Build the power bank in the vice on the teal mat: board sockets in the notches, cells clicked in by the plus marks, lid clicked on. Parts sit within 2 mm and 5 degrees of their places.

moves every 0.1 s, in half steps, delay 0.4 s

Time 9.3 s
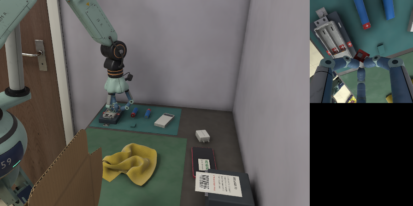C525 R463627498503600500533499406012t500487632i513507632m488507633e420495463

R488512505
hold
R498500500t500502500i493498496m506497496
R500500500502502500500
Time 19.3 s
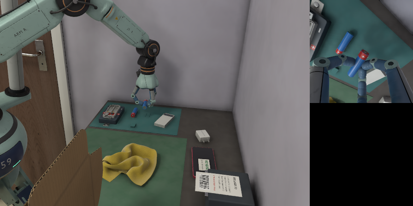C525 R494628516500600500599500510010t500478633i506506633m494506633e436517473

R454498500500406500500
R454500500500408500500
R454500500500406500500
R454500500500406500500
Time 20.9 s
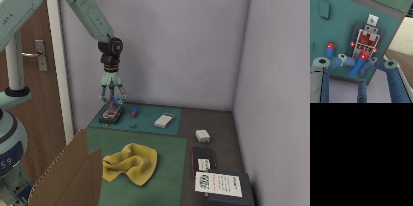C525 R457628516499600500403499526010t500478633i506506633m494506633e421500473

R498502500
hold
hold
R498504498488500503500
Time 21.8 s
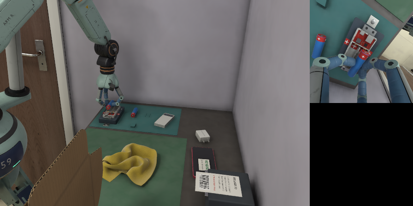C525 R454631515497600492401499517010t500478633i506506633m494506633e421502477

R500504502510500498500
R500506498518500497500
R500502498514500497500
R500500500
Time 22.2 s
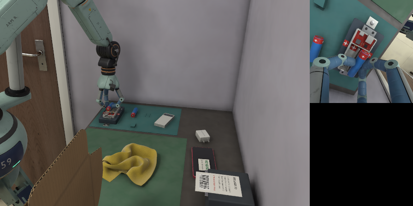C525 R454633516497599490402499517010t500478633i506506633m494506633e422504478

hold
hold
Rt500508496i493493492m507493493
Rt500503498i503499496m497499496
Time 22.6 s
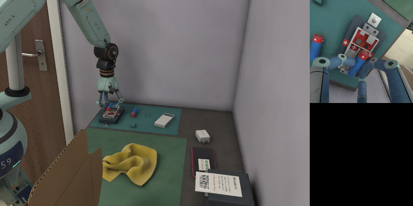C525 R454633516499600498401499517010t500478632i506506633m494506633e422502476

Rt500497500i513505499m486505499
R500496500t500495501i517507500m483507500
R502484500t500495501i517507502m482507502
R504474500t500497500i509504501m491504501
R516480497502500500500t500499500i503502501m497501501
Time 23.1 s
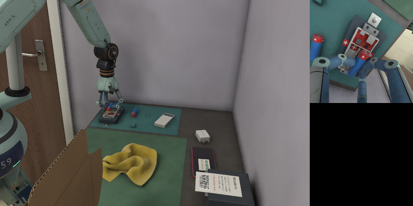C525 R454634516499600498401499517012t500477632i507507631m493507631e422502476

R526492495
R526504497502500500500t500501500
R516514499
R506516500
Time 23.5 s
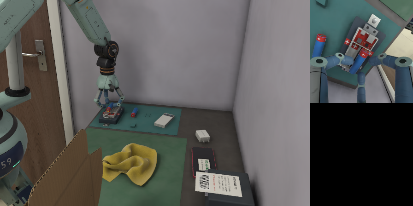C525 R455630516499600498401499517039t500472633i524513632m476514632e421500474

R500514500
R500516500m500501501
R500516500
R500514500
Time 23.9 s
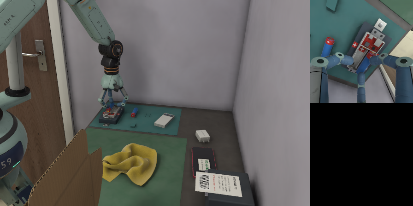C525 R459631515499600500401499517038t500473633i524514633m477513632e423502474

hold
Ri499500502
Rm500502503
R500508500
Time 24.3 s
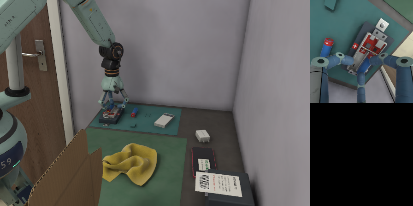C525 R459632515499600500401499517038t500473633i524513631m477513631e423503474

R504492500i499500503
R512476501
R542474508i499500501
R571484513500502498500i500500499m500499499
R581500517500504500500
R575510517500504500500
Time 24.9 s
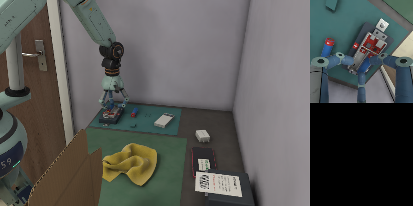C525 R460630515499600500401499517039t500473633i523514634m477515634e423502473

R550520510
R522526505
R508520502
hold
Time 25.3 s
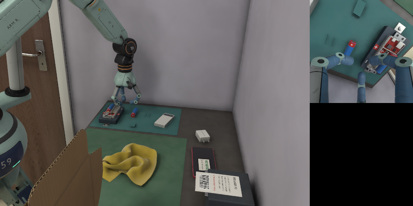C525 R476629519498600499402498519038t500473633i523514633m477514633e429509475

hold
hold
R502510496498496500500
R504522494498494500500
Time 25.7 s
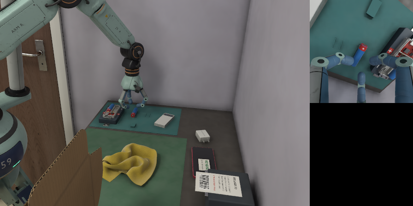C525 R479633519499600500402499519038t500473633i523514633m477514633e432513476

R502526496
R502522498
R500522498
R500520500
R500512500
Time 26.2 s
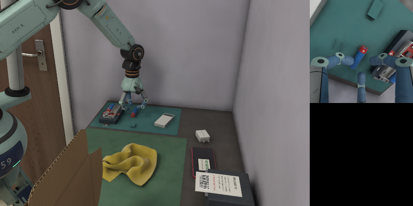C525 R480636518499600499401499517038t500473633i523514633m477514633e433515477

hold
hold
hold
R500500502
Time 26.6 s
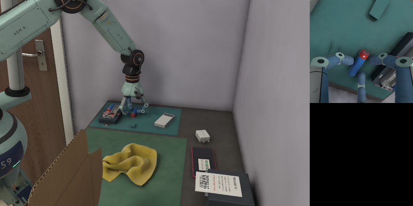C525 R480640518499600499401499517038t500473633i523514633m477514633e434517478

Rt500505500i495497500m505497500
R500500502
hold
Rt500500499i495497500m505497500
Rt500498500i495497500m505497500
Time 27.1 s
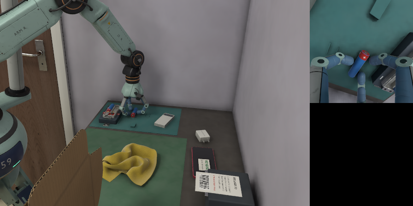C525 R480640518499600499401499517038t500473633i523514633m477514633e434517478

Rm505497500
Ri495497499m505497499
Ri495497500m505497500
Rm505497500
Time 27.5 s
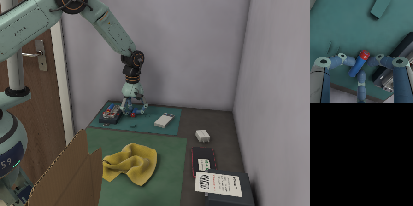C525 R480640518499600499401499517026t500477633i517510633m483510633e434517478

Ri496497500m504497500
R500500500i495497499m505497499
Ri495497499m505497499
Ri495497499m505497499
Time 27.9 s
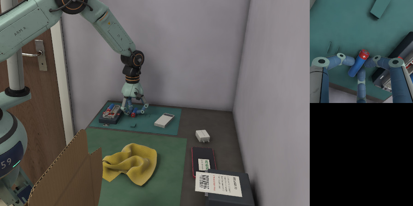C525 R480640518499600499401499517019t500475633i512507633m488507633e434517478

Ri496497499m504496499
Rt500506498i497498497m503497497
Rt500509496i494495494m506495494
Rt500512495i490493491m510493491
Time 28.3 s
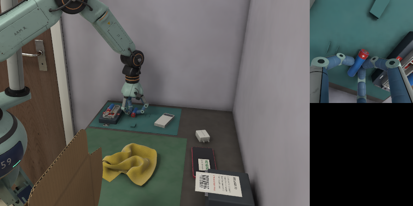C525 R480640518499600499401499517014t500475633i508505633m492505633e434517478

Rt500511495i490493491m510493491
R500498500
R500486500
R498470500
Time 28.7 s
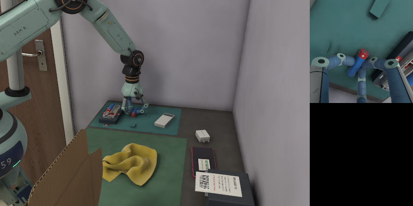C525 R480640518499600499401499517012t500476633i507505633m493505633e434517478

R494450500
R484440497500500502500
R456452492503500514500
R429474487505500526500
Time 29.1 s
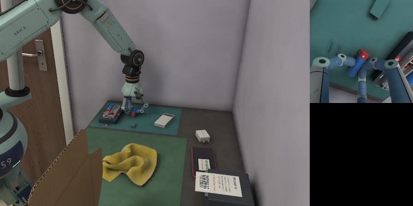C525 R480638518499600499401499517011t500477633i506506633m494506633e433515477

R425490485505500530500
R435502487505500526500
R456512492503500516500
R476518495500500508500
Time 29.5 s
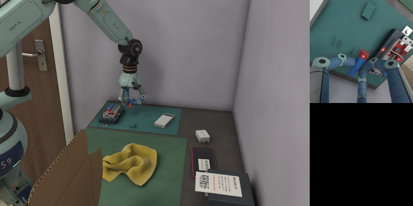C525 R473628517493600500402493517011t500477633i506506633m494506633e428507473

R488514499
R496506500500500502500
R500500500
hold
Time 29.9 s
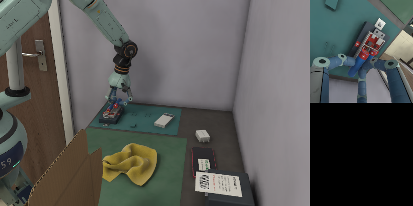C525 R460629515478598503404478516011t500477633i506506633m494506633e428507472

R500500500498500500500
R498508500490500500500
R498516500482500503500
R498512502486500503500
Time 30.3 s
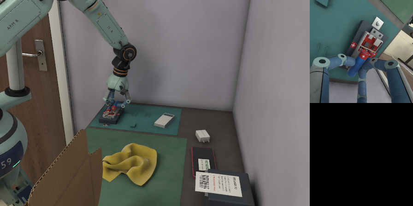C525 R459630515477597503404477516011t500477633i506506633m494506633e429507472

R500506506496500500500
R500504502510500498500
R500506498518500497500
R500504498514500497500
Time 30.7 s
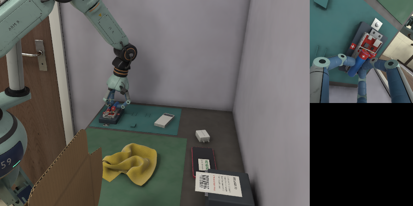C525 R459632515475597495404477518011t500477633i506506633m494506633e430510476

hold
hold
hold
Rt500506497i497496495m503496495
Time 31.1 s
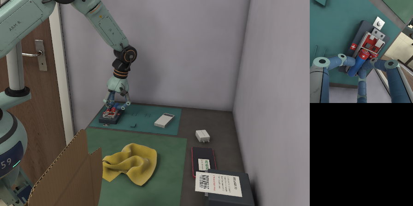C525 R459633515477597502404477516011t500477633i506506632m494506633e430509473

Rt500500498i509502498m492502498
Rt500496500i516507500m484507500
R498500500t500495500i518507501m482507501
Ri514506502m485506501
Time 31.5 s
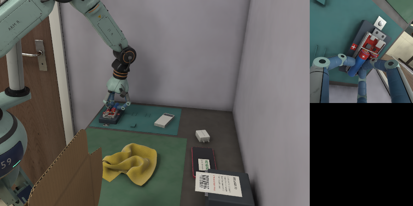C525 R459633515477597503404477516011t500477633i506506632m494506633e430509473

Ri508504501m490505501
hold
Ri503502501m496502501
Rt500501500
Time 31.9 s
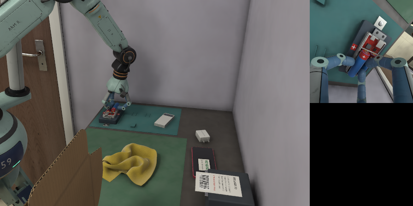C525 R459633515477597503404477516033t500474632i520512632m480511632e429509473

Rm498501501
R500500500i501501502m499501502
R500498500m500501502
R502488500500500498500
R508478500498500492500i500500501m501500501
R518482497495500478500i498499499m502499499
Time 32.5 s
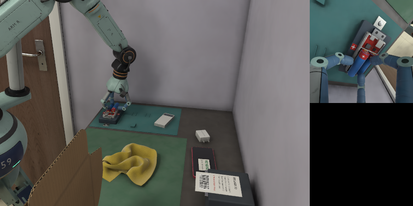C525 R459633515477597503404477516041t500473632i525514632m474514632e429508473

R524492495495498466500m503498499
R518504497497498472500
R510512500499500486500
R506516500500500494500
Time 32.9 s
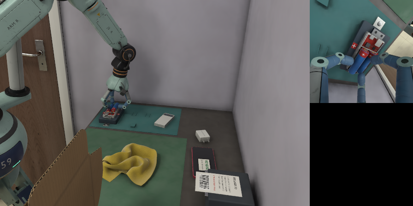C525 R460630515482598502403482516042t500473632i526515634m474515634e427505472

R502514500
R500516500
R500516500m500501501
R500512500
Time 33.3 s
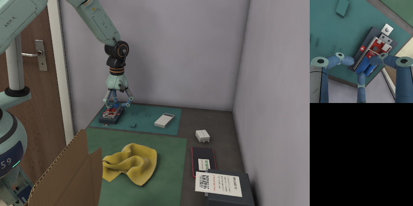C525 R464631514498600500401498516038t500473632i524514632m477513632e425504473

Ri499501502
hold
Ri499501503m499502503
R500508500
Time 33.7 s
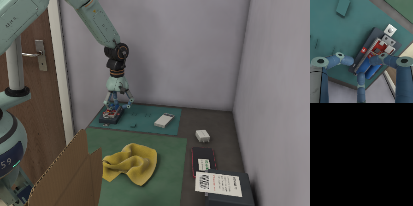C525 R464632514499600500401499516038t500473632i524513631m477513631e426505473

R500490500
R500470500i499501503
R500460500i500500501
R500462500i500500499m501499499
R500476500
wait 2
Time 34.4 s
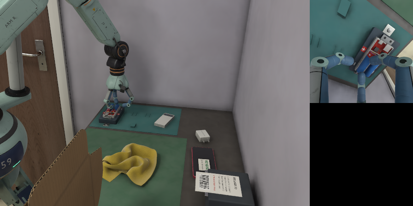C525 R464628514499600500401499516039t500473632i523514634m476514634e423502472

hold
Rt500498503i502501502m498501502
Rt500486511i512507510m488507510
Rt500470515i529517515m471517515
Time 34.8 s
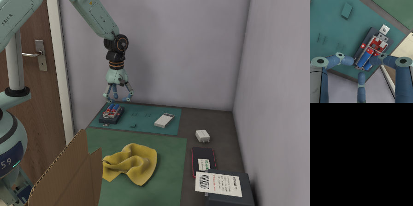C525 R464624514499600500401499516038t500473632i523514633m477514633e422500471

Rt500458512i539522512m461522512
Rt500460504i535520504m465520504
Ri522512499m478513499
Rt500487498m490506498
Ri504502499
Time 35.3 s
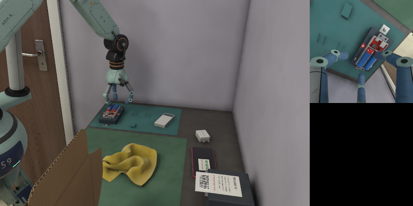C525 R464624514499600500401499516096t500445648i549529648m451528648e422500471

hold
R512500497500502500500t500512500i490494500m510494500
R534500493500506500500
R558500488500510500500t500511499i491495499m509495499
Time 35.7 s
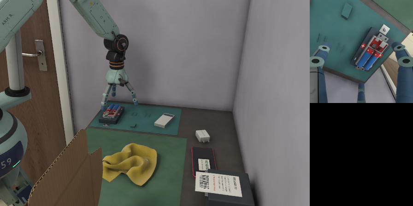C525 R464624514499600500401499516142t500418647i571541647m429541647e422500471

R579500483498514500500t500507499i492496499m508495499
R595502480498518500500t500506499i491495499m509495499
R601502480500520498500t500505500i490494500m510494500
R601502478500518498500t500505500i490494500m510494500
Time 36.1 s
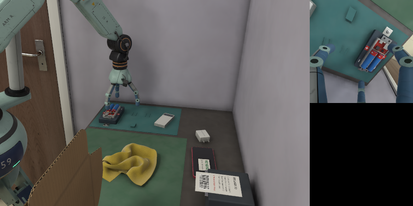C525 R471624513499600500402499520124t500430647i561535647m439535647e425502470

R601500478500518498500t500507500i496497500m505497500
R595506480500518498500t500508500i496498500m504498500
R583516480500518498500t500508500i496498500m503498500
R560524487500512498500t500497500i498499500
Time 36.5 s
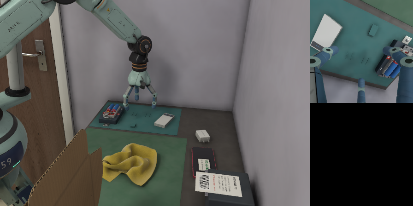C525 R493624508498600499406499533103t500437647i550529647m450529647e435512469

R534532493t500502500i491495499m509495499
R512526497t500503500i499499500m501499500
R504512500
R500502500t500501500i501501500m498501500
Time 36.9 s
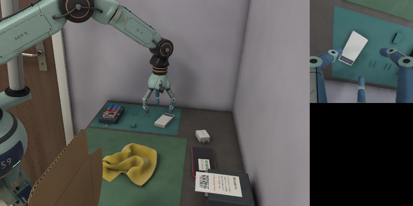C525 R511627504498600500411499545091t500445647i546526647m455526647e443525469

Rt500502500i501501500m499501500
R500500500
R500510500
R500524500500502500500
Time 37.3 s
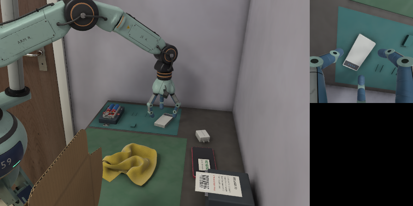C525 R512630504499600500411499545086t500447647i544525647m456525647e445528469

R500532500
R500532500
R500524500
R502510500
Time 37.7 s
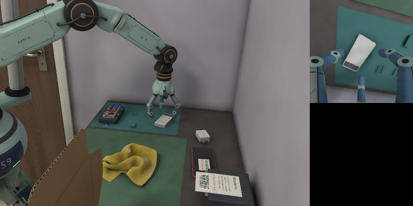C525 R512633504499600500411499545086t500449647i544525646m456525646e445529469

hold
hold
Rt500505500i496497500m504497500
hold
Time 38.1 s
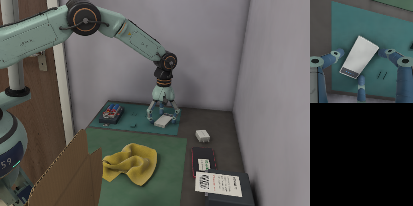C525 R513638504499600500411499546086t500449647i544525646m456525646e446532470

Rt500505500i496497500m504498500
Rt500505500i496498500m504498500
Rt500505500i496498500m504498500
Rt500505500i496498500m504498500
Rt500505500i496498500m504498500
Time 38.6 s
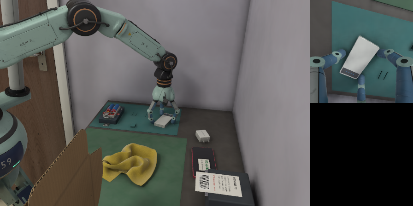C525 R513638504499600500411499546077t500453647i540523646m460523646e446532470

Rt500505500i496498500m504498500
Rt500500499i496497500m504497500
Rt500499500i501500500m504497500
Ri501500500m504497500
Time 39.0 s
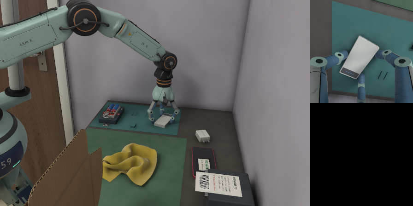C525 R513638504499600500411499546066t500459647i536521647m464521647e446532470

Rt500504499i497498499m502498499
Rt500510498i489494498m507495498
Rt500515497i484490496m513492496
R500498500m513491496
R500484500t500516497i491491497m513489496
